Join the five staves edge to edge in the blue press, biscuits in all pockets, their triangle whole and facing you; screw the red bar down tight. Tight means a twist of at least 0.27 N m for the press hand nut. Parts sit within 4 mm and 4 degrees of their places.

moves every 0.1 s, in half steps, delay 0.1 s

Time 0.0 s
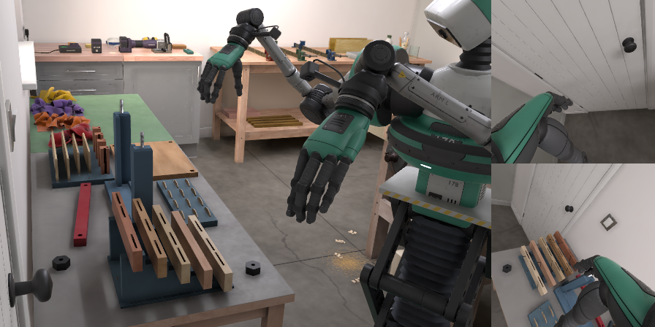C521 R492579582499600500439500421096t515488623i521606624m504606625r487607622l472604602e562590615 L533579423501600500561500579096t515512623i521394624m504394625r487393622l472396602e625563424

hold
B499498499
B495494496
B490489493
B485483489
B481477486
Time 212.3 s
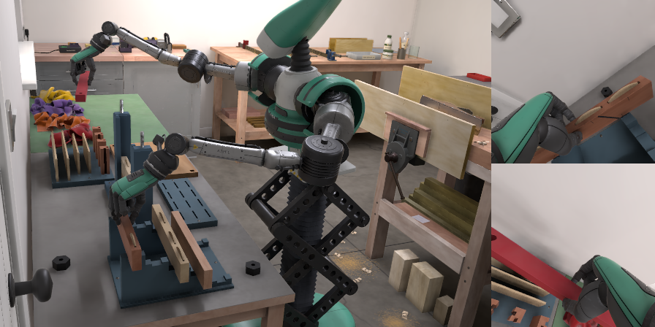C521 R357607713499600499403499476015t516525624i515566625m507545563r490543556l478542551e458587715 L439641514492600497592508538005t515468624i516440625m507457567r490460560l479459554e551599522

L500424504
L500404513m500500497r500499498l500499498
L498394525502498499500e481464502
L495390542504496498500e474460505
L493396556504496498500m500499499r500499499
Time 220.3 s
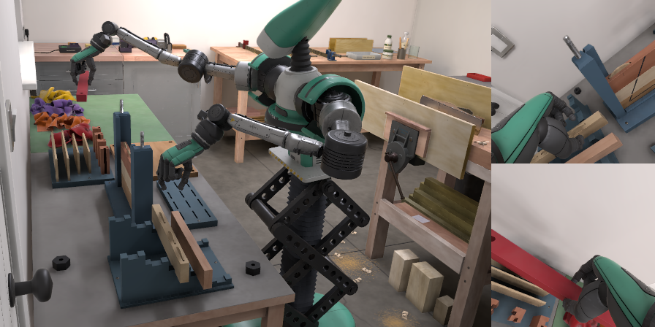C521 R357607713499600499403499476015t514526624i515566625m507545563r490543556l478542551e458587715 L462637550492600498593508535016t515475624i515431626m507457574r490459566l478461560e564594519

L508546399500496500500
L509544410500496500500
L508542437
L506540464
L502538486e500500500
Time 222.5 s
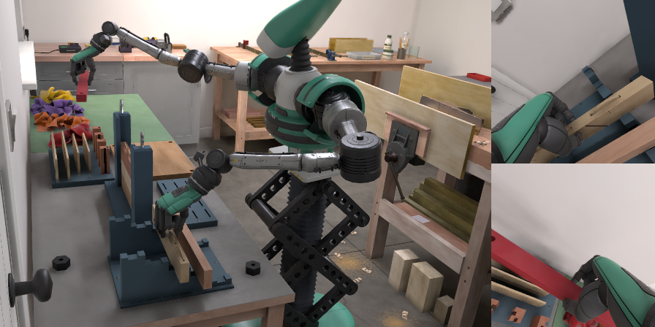C521 R357607713499600499403499476015t514526624i515566625m507545563r490543556l478542551e458587715 L464656525493600497593508537006t515470624i517441625m507456572r491459564l479461558e573596519

L500492500t505461481i507537478m500500497r499500497
L500478500m500500497r500500497l500500498
Rt507540482i508462481 L503466501m500500497r500500497l500500498
L508456507502502499500
L513456518m500500497r500499497l500499498
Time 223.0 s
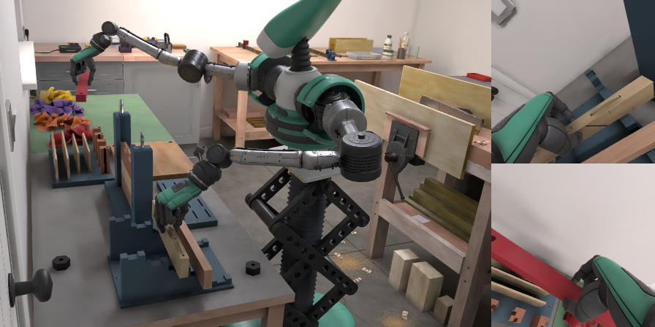C521 R357607713499600499403499476015t516525624i515566625m507545563r490543556l478542551e458587715 L464651525493600497593507537006t515469624i516441625m507456567r490460560l479461554e574594519

L524454542504504498500
L534454564504504498500m500500497r500499498l500499498
L539454583505504496500
L533454595
L517456603m500499498r500499499l500499499
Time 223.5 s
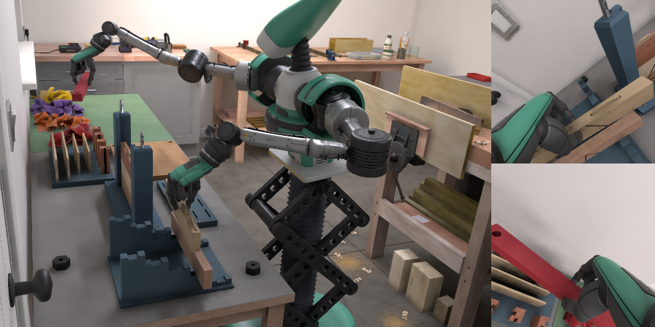C521 R357607713499600499403499476015t517525624i515566625m507545563r490543556l478542551e458587715 L470641539495600500594505535006t515469624i516441625m507456564r490459557l478460552e577592519

Rt503540482 L499460606498496501500
L479466607496494502500e412504496
L465470605495492503500
L454472601495492503500
L449474599497492503500
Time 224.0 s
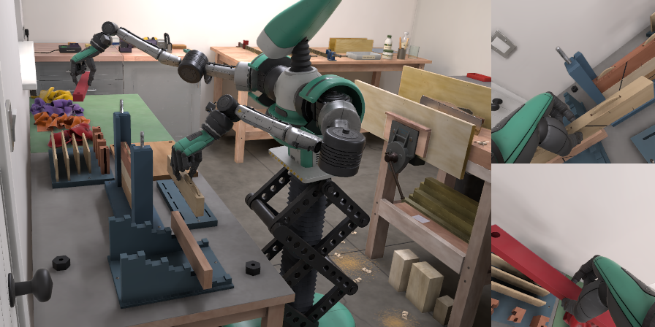C521 R357607713499600499403499476015t517525624i515566625m507545563r490543556l478542551e458587715 L467632565493600497592507538006t515469624i516441625m507455562r490458556l478459551e561593519

L446478598
L443478597498496501500e378494550
L441478596e385490560
L441478596e394488567
L443480595503498501500e406490572
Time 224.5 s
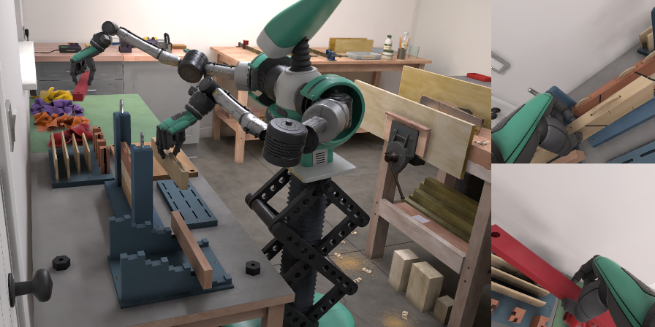C521 R356607713499600499403499476015t517525624i515566625m507545563r490543556l478542551e458587715 L453627589492600495590509542006t515469624i516441625m507455562r490458556l478459551e530593530

L444480592e414488577
Rt502540482 L445480587e427488576
L452484577502500499500e441490572
L461486553e462492551
L472490526
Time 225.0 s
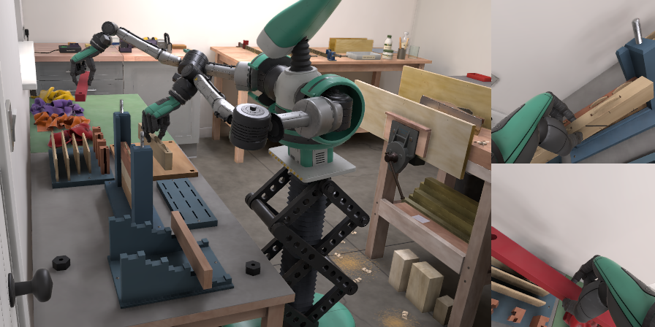C521 R356607713499600499403499476015t515525624i515566625m507545563r490543556l478542551e458587715 L439623610493600496590508543006t515469624i516441625m507455562r490458556l478459551e510590548

L485496507
hold
hold
hold
hold
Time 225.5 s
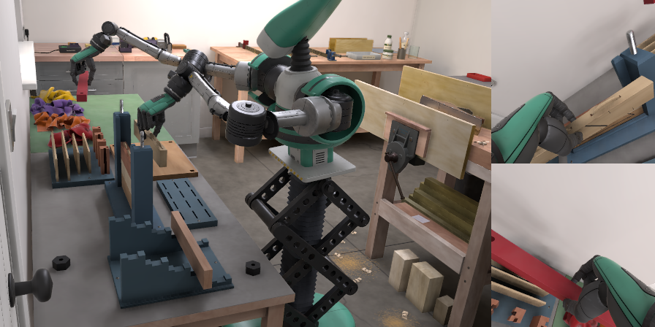C521 R357607713499600499403499476015t514526624i515566625m507545563r490543556l478542551e458587715 L436622612493600497590508543006t515469624i516441625m507455562r490458556l478459551e507590553

L499498498502500499500
L495500494503502497500
L486500489
L479500488
L474498492
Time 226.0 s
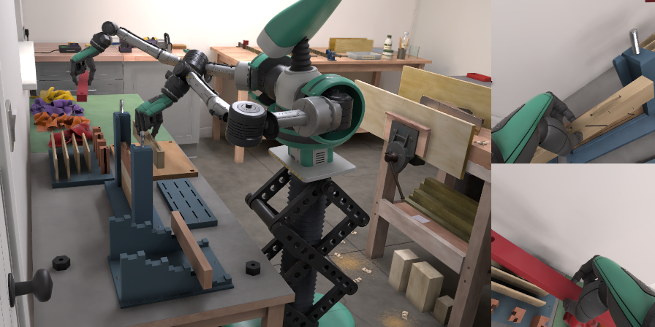C521 R357607713499600499403499476015t514526624i515566625m507545563r490543556l478542551e458587715 L434623611495600498590506543006t515469624i516441625m507455562r490458556l478459551e507590552

L476498496
L476498496
L477500493500502500500
L477502489500506500500
L476502487501508502500
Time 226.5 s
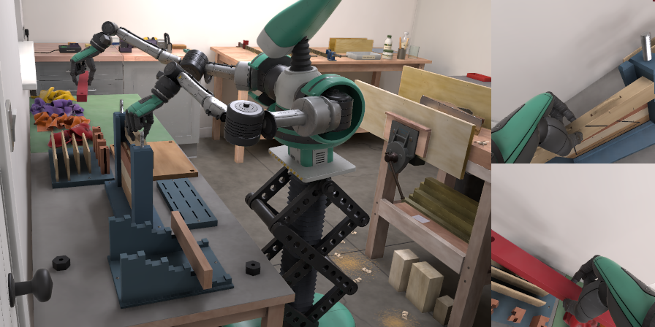C521 R357607713499600499403499476015t514526624i515566625m507545563r490543556l478542551e458587715 L427623609495600498591505542006t515469624i516441625m507455562r490458556l478459551e506590555

L479502488501506502500
L484502490t506461480r499499499
L491506495
Rt506540482 L497508499
L500512500
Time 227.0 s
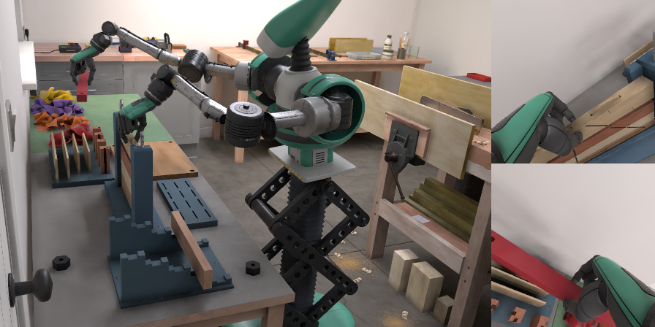C521 R357607713499600499403499476015t514526624i515566625m507545563r490543556l478542551e458587715 L423625607495600498592506538006t515469624i516441625m507455562r490457556l478459551e506591555

L501514497
L501516497e503502497
L503518497e501502497
L504520498e501504497
L504520498
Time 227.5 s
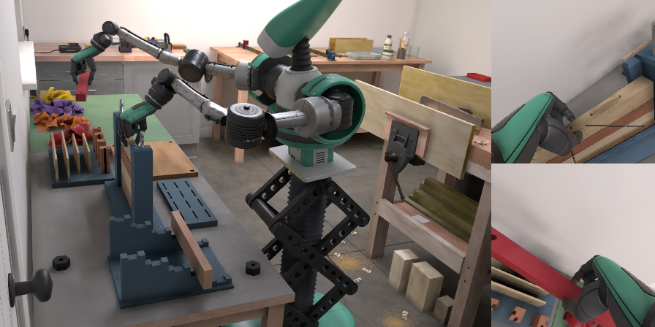C521 R357607713499600499403499476015t515525624i515566625m507545563r490543556l478542551e458587715 L423628607494600498592506538006t516469624i516441625m507455562r490457556l478459551e506592554

L502516499
hold
hold
hold
L502506499t504470488i505529486
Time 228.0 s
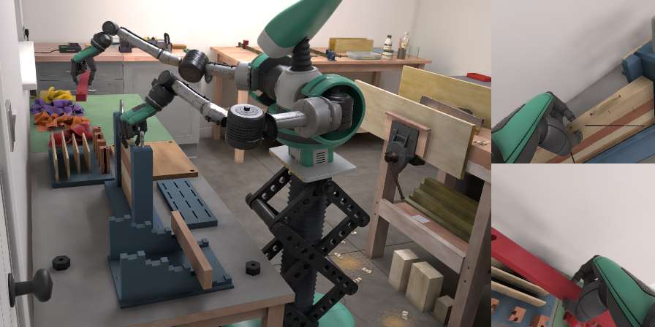C521 R357607713499600499403499476015t515525624i515566625m507545563r490543556l478542551e458587715 L423629607494600498592507539006t516469623i516440625m507455562r490457556l478459551e506592554

L502500499500500500500t501489497i501511497
L500498500t500501500i499500500
L500494500t500501500i500499500
L503480501t500501500i500498500
L504462500t500501499i500498499
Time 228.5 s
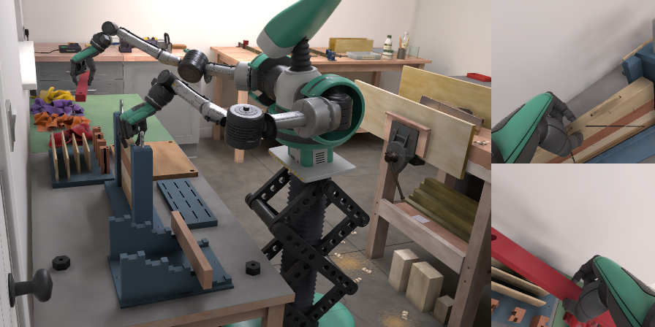C521 R357607713499600499403499476015t515525624i515566625m507545563r490543556l478542551e458587715 L423627607494600498592506539010t515472624i516438626m507455562r490457556l478459551e506592554

L508444498t500504499i499495499m500500502r500501501l500501501
L515440493t500504500i500494500m500503504r500501502
L539452475m500500505r500502506l500501504
L568470455500502500500t500501501m499500506r500501504e543490440
L588492437501502502500m499500506l501501506e564502420
